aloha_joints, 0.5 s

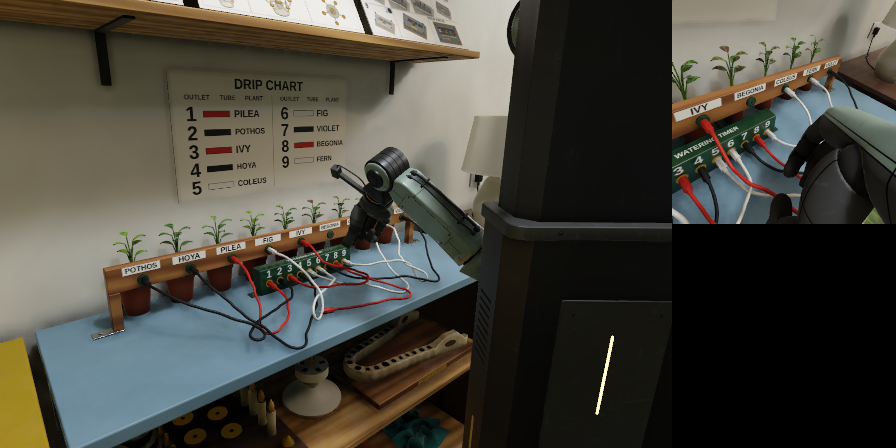R joints -62 -10 137 -30 -98 79, 345 317 928, 9 40 -91, 94 -34 -6, 11, tips 22 35 129, 23 77 130, 8 53 89, -13 48 80. Torso joints 655. Base. Camera -625 328 1263, 96 2 -28, 3 -100 1
[-1.083, -0.169, 2.391, -0.529, -1.706, 1.376, 0.09, 0.022, 0.035, 0.129, 0.023, 0.077, 0.130, 0.008, 0.053, 0.089, -0.013, 0.048, 0.080, 0.655, 0.000, 0.000, 0.000]

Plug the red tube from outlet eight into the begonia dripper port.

[-1.273, -0.399, 2.294, -0.556, -1.371, 1.480, 0.09, 0.022, 0.035, 0.129, 0.024, 0.078, 0.131, 0.008, 0.052, 0.089, -0.013, 0.048, 0.081, 0.655, 0.000, 0.000, 0.000]
